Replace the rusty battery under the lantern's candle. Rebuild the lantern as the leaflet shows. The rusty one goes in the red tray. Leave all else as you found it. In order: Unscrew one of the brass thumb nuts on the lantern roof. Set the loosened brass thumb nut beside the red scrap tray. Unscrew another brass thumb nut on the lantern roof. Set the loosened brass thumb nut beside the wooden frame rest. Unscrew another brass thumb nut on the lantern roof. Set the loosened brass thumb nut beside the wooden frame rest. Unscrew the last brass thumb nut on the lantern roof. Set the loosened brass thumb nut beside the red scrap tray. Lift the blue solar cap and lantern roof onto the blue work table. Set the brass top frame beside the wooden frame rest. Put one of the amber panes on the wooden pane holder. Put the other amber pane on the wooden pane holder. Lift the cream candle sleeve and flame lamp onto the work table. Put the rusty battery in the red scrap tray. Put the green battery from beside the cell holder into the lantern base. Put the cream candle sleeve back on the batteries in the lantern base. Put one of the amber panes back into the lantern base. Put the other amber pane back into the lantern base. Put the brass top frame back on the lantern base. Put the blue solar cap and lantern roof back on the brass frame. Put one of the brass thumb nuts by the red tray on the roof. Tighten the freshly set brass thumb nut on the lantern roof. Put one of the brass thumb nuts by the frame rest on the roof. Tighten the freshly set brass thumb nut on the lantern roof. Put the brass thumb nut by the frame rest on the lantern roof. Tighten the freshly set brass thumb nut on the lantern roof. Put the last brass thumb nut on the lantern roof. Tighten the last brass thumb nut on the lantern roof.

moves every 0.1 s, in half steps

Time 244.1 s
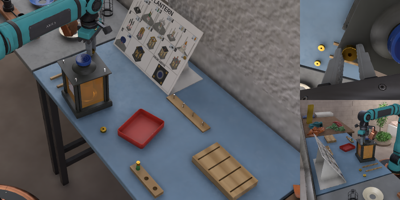C545 R453776590500600500474500403022

R499498498500448500500
hold
hold
hold
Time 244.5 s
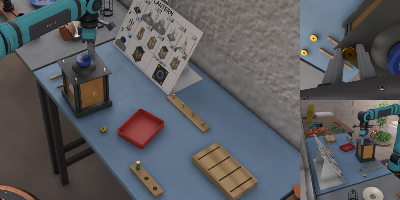C545 R453776590499600500496500400022

hold
R500480498
R500462498
R506444494500504500500
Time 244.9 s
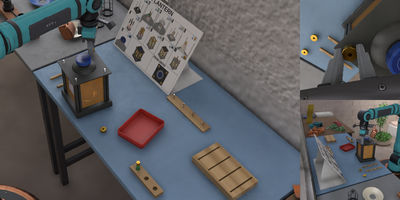C545 R454774590500600500496500400022

R516438489500512500500
R537450477500528500500
R558466465500544500500
R572490455500554500500
